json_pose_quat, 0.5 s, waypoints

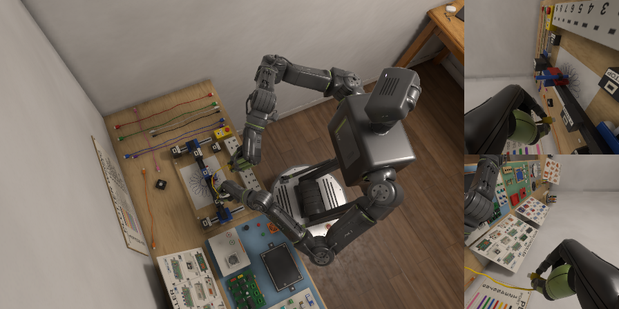R 553 77 481, 74 20 -64, -25 97 0, 2, tips 16 33 125, 16 56 127, 7 45 65, -10 42 58, -22 41 53. L 599 74 131, 71 13 -70, -23 97 -4, 0, tips 14 -36 125, 16 -57 126, 7 -45 63, -10 -43 56, -22 -42 51. Base. Camera 645 416 1424, -9 -37 -92, -98 17 3
{"right": {"position": [0.553, 0.077, 0.481], "rotation": [0.422, -0.115, 0.898, 0.055], "gripper": 0.002, "thumb": [0.016, 0.033, 0.125], "index": [0.016, 0.056, 0.127], "middle": [0.007, 0.045, 0.065], "ring": [-0.010, 0.042, 0.058], "little": [-0.022, 0.041, 0.053]}, "left": {"position": [0.599, 0.074, 0.131], "rotation": [0.389, -0.113, 0.914, 0.024], "gripper": 0.000, "thumb": [0.014, -0.036, 0.125], "index": [0.016, -0.057, 0.126], "middle": [0.007, -0.045, 0.063], "ring": [-0.010, -0.043, 0.056], "little": [-0.022, -0.042, 0.051]}, "base": [0.000, 0.000, 0.000]}

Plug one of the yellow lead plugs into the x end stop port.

{"right": {"position": [0.552, 0.077, 0.472], "rotation": [0.421, -0.115, 0.898, 0.056], "gripper": 0.000, "thumb": [0.017, 0.043, 0.123], "index": [0.018, 0.046, 0.124], "middle": [0.007, 0.045, 0.064], "little": [-0.021, 0.041, 0.053]}, "left": {"position": [0.598, 0.075, 0.121], "rotation": [0.391, -0.132, 0.911, 0.019], "thumb": [0.016, -0.053, 0.119], "index": [0.018, -0.042, 0.121], "middle": [0.007, -0.044, 0.064], "ring": [-0.011, -0.044, 0.055]}}
